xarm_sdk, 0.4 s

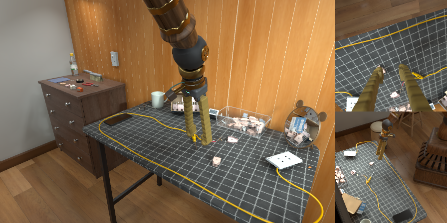R 578 697 141, 17 24 -95, -60 79 9, 48. Camera 411 52 520, 8 91 -40, 100 -9 -2
arm.set_servo_cartesian([577.7, 696.9, 141.0, 174.5, 16.4, -144.4])
arm.set_gripper_position(292)

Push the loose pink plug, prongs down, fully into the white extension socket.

arm.set_servo_cartesian([630.1, 677.9, 104.9, 179.1, 13.4, -127.1])
